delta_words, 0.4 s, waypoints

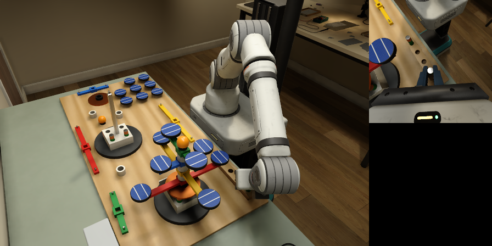R 180 599 491, 0 81 59, 100 0 0, 13. Camera 1508, 0 63 78, 100 0 0

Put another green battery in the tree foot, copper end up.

R left 36 up 107 away 43 cw 7 close 13
